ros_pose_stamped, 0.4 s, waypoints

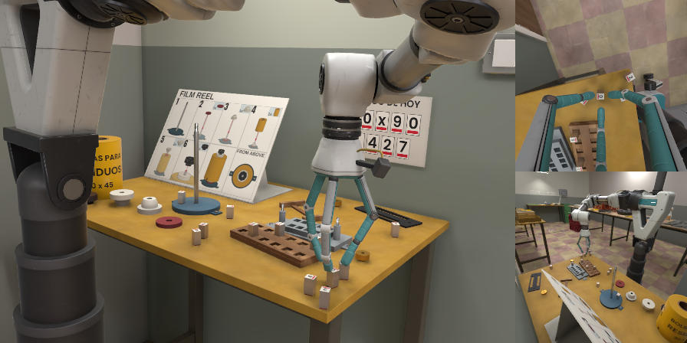R 305 -339 848, 0 0 -100, -77 64 0, 31, tips 0 -21 200, 19 11 200, -19 11 200. Base. Camera -329 -737 1162, 73 65 -23, 67 -74 3
pose: {position: {x: 0.3048, y: -0.3387, z: 0.8481}, orientation: {x: -0.425, y: 0.905, z: 0.001, w: 0.001}}
gripper: {position: 0.0311}
thumb: {thumb_x: 0.0000, thumb_y: -0.0213, thumb_z: 0.1998}
index: {index_x: 0.0193, index_y: 0.0110, index_z: 0.1998}
middle: {middle_x: -0.0193, middle_y: 0.0111, middle_z: 0.1998}
base: {forward: 0.0000, left: 0.0000, turn_left: 0.000}

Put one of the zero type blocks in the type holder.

pose: {position: {x: 0.3053, y: -0.3396, z: 0.8313}, orientation: {x: -0.425, y: 0.905, z: 0.001, w: 0.000}}
gripper: {position: 0.0149}
thumb: {thumb_x: 0.0000, thumb_y: -0.0142, thumb_z: 0.1995}
index: {index_x: 0.0125, index_y: 0.0076, index_z: 0.1995}
middle: {middle_x: -0.0126, middle_y: 0.0079, middle_z: 0.1995}
base: {forward: -0.0001, left: 0.0001, turn_left: 0.000}
